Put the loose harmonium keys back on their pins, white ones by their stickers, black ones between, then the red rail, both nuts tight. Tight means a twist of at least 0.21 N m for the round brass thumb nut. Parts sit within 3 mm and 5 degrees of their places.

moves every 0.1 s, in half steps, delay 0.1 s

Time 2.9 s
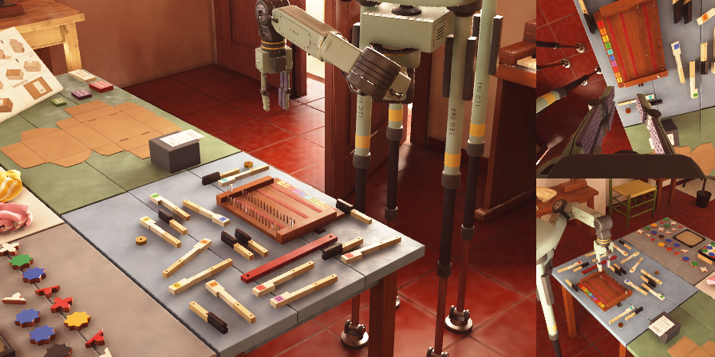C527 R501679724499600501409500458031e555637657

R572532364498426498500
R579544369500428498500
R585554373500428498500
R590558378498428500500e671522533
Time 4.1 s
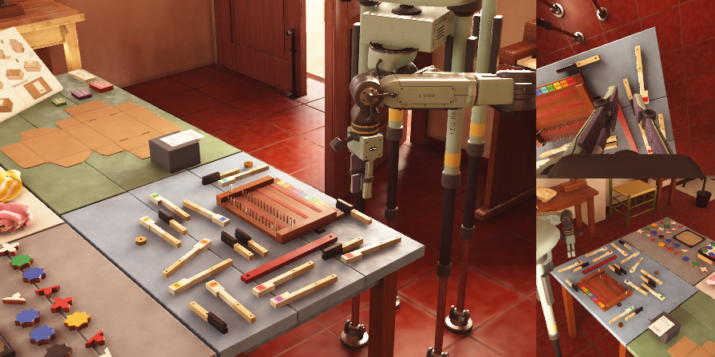C527 R553710657500600501540501408024e641655673

R520530479498480498500
R509516489
hold
R500502500500500500500
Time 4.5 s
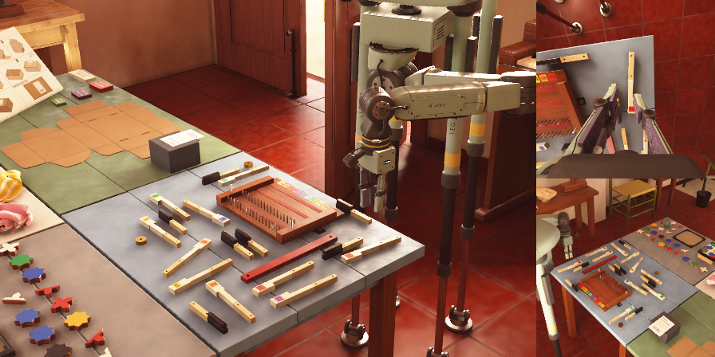C527 R557716653500600500551500414024e645658676

hold
hold
hold
R499500488
R497500478
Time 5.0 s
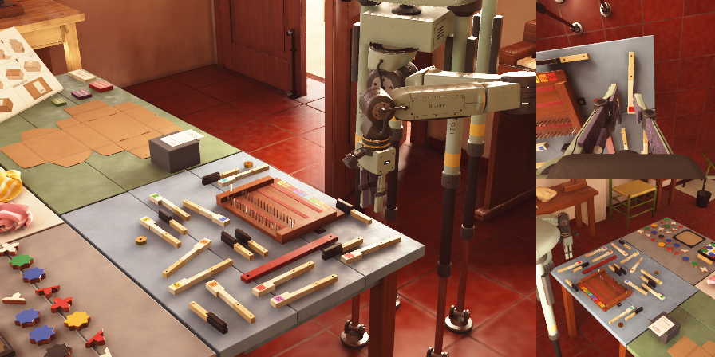C527 R557716653500600500551500414024e645658676

R495508478500502500500
R496516484
R499530492
R500542496
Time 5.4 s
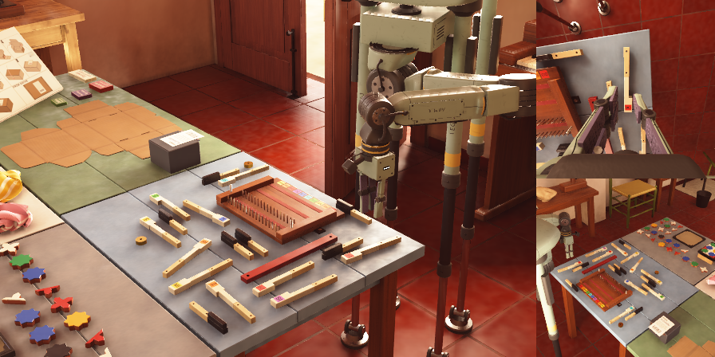C527 R557718649500600500550500414024e643659675

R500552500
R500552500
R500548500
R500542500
